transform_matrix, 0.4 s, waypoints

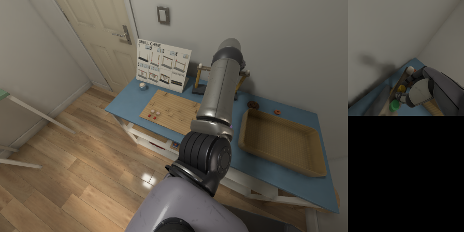R 137 -796 1023, 8 -32 -94, -94 -33 3, 10, tips 13 23 104, 13 55 106, 6 36 58, -9 35 51. Base. Head -55 58. Camera 89 -60 1489, 30 -43 -85, -82 -57 0
matrix: 0.320 -0.944 0.084 0.137 -0.889 -0.330 -0.317 -0.796 0.327 0.027 -0.945 1.023; gripper: 0.010; thumb: 0.013 0.023 0.104; index: 0.013 0.055 0.106; middle: 0.006 0.036 0.058; ring: -0.009 0.035 0.051
base: 0.000 0.000 0.000
head: -0.961 1.011

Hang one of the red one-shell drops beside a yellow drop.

matrix: 0.320 -0.944 0.084 0.137 -0.889 -0.330 -0.318 -0.792 0.328 0.027 -0.944 1.037; gripper: 0.011; index: 0.012 0.057 0.106; middle: 0.006 0.036 0.061; ring: -0.009 0.034 0.054
